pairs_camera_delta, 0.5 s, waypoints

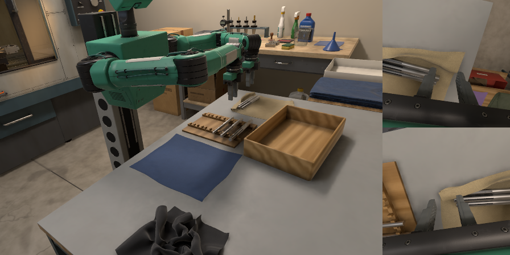R 198 -149 1178, 6 88 47, 57 -41 71, 36. L 312 -237 1318, 7 88 47, 57 -42 70, 36. Base. Camera 514, -6 -88 -48

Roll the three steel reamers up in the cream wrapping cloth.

R: position x=+18 y=+23 z=-6 rotation rx=-0.1 ry=+0.2 rz=-0.2 grip=-25 | L: position x=+0 y=+0 z=+0 | base forward=+0 left=+0 turn_left=+0.0
